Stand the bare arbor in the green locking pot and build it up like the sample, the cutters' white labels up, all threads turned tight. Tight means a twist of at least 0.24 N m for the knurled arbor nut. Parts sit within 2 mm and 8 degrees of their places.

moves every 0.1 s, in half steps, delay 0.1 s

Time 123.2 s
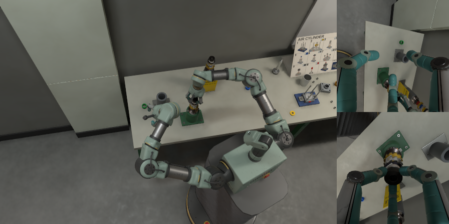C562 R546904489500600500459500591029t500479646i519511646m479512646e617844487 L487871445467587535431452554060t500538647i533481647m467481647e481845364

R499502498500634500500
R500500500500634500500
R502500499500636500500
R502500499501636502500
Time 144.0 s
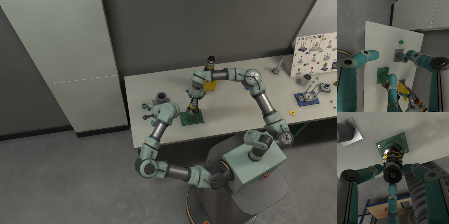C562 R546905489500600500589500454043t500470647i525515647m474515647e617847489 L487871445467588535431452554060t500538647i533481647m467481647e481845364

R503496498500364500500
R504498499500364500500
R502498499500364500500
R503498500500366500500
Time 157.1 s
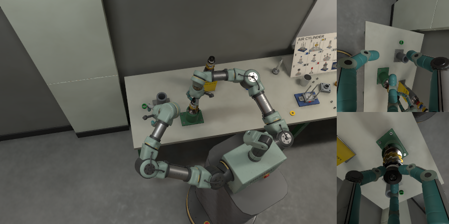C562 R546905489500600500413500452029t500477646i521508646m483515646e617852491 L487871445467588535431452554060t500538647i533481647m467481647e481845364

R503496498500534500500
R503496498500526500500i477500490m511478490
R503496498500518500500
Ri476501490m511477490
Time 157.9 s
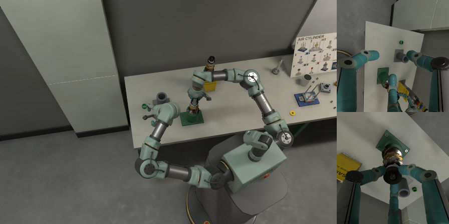C562 R546905489500600500404500471029t500477646i521508646m482514646e617853491 L487871445467588535431452554060t500538647i533481647m467481647e481845364

Rt500499500i501501500m499501500
Rt500498500i502502500m498501500
Rt500497500i503503500m497501500
Rt500492499i506505500m492503499
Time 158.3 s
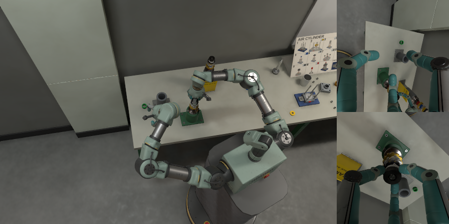C562 R546905489500600500404501472037t500473647i524510646m479517647e617852491 L487871445467587535431452554060t500538647i533481647m467481647e481845364

Rt500488500i510508501m487504500
Rt500491500i508507500m489503500
Ri505505500m494501500
Ri502503500
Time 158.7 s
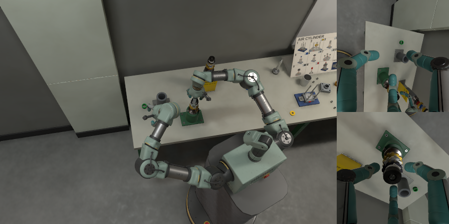C562 R546905489500600500404501472058t500462647i532517646m468520647e617852491 L487871445467588535431452554060t500538647i533481647m467481647e481845364

hold
Rm499500500
R503488498
R503472498
R511450502502500503500
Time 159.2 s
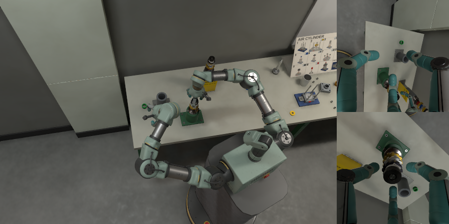C562 R546903489500600500404501472059t500462647i533519647m467519646e617851490 L487871445467588535431452554060t500538647i533481647m467481647e481845364

R527430510508500507500
R555426524514500512500e563466516
R584436537520500517500
R608454550525500521500
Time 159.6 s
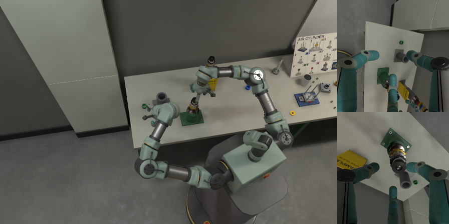C562 R554891493494599508404496472060t500462647i533519647m467519646e628845493 L487871445467588536431452554060t500538647i533481647m467481647e481845364

R619464554532500526500
R614472551534500530500
R601474543537500530500
R582478534530500525500
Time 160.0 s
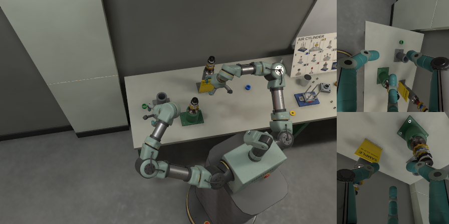C562 R574886504476593529406485470060t500462647i533519647m467519646e656845499 L487871445467588535431452554060t500538647i533481647m467481647e481845364

R562480527523500518500
R540486518511500509500
R519492509505500504500
hold
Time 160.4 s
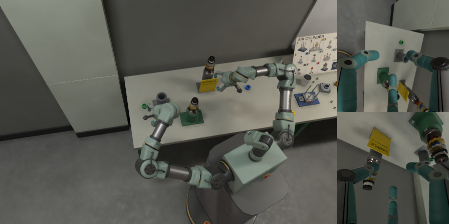C562 R583883508468587538407480468060t500462647i533519647m467519646e668847499 L487871445467587535431452554060t500538647i533481647m467481647e481845364

R502498499
hold
hold
hold
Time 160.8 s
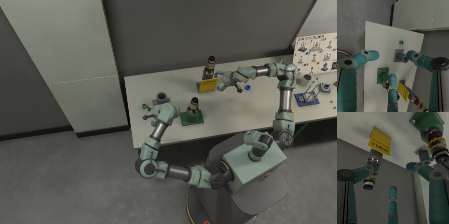C562 R582883508468587538407480468060t500462647i533519647m467519646e668847499 L487871445467588535431452554060t500538647i533481647m467481647e481845364

hold
R502498499
hold
hold
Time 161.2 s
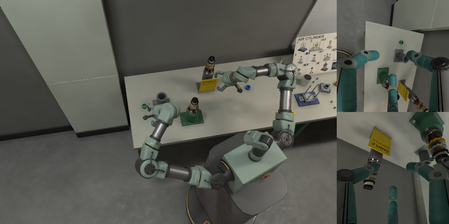C562 R582883508468587538407480468060t500462647i533519647m467519646e668847499 L487871445467588535431452554060t500538647i533481647m467481647e481845364

hold
hold
hold
hold
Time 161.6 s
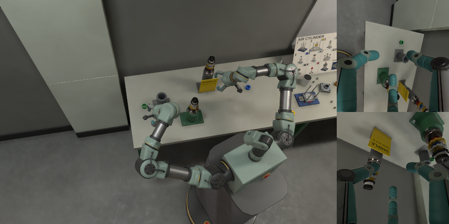C562 R582883508468587538407480468060t500462647i533519647m467519646e668847499 L487871445467588535431452554060t500538647i533481647m467481647e481845364

done
